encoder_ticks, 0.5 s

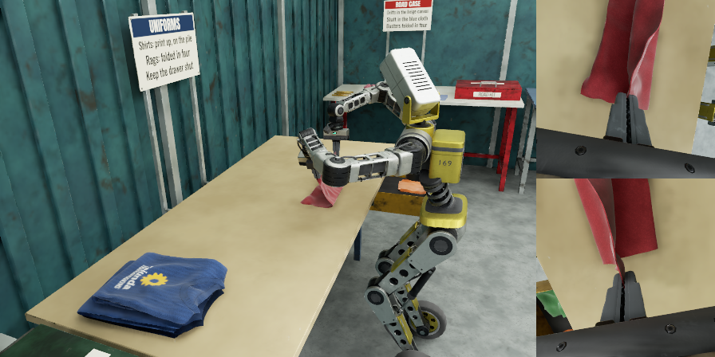R joints 119 42 -115 106 113 -78 -33, 417 -166 954, -4 6 -100, 100 0 -4, 2. L joints 93 52 -84 108 110 -77 -34, 415 130 961, -3 -43 -90, -100 0 3, 2. Torso joints 346. Base. Camera -108 1711 1620, 40 -84 -37, -91 -41 -5
3405,2531,736,3259,3336,1158,1668,2,3103,2643,1094,3282,3298,1170,1663,2,346,0,0,2048

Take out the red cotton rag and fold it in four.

3515,2571,764,3330,3298,1161,1711,0,3181,2672,1147,3353,3259,1167,1707,3,345,0,0,2048
